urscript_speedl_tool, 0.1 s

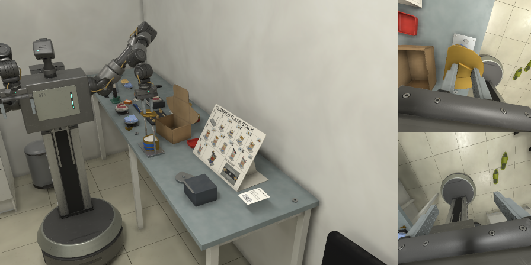R -825 688 1520, 0 100 0, -89 0 -45, 110. L -277 792 1776, 5 99 -11, -89 0 -45, 29. Base. Camera 1039, 0 46 89, 100 1 0

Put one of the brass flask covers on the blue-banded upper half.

speedl(in_tool([0.000, 0.000, 0.000, 0.00, 0.00, 0.00]), a=5) # right
rq_move(0) # right
speedl(in_tool([0.000, 0.000, 0.000, 0.00, 0.00, 0.00]), a=5) # left
rq_move(224) # left
set_base([-0.052, 0.000, 0.00])
